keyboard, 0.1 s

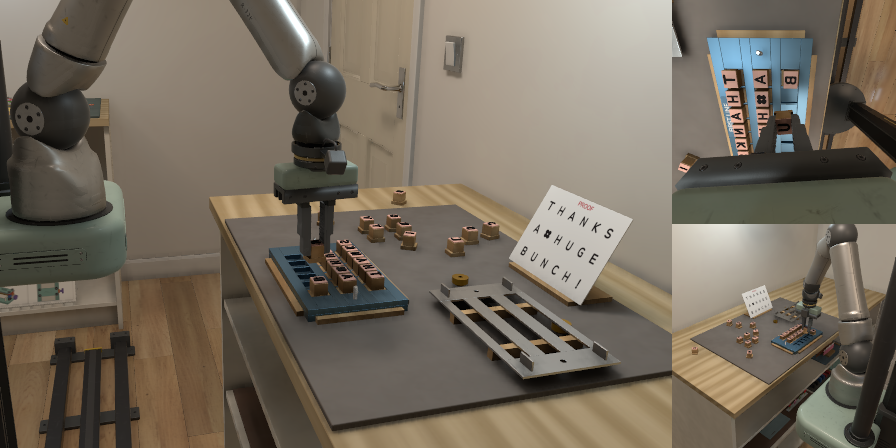R -20 334 922, 1 100 1, -92 1 -39, 19. Base. Camera 411, 1 31 95, 100 -3 0

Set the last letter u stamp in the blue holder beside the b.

> s7 e1 x19
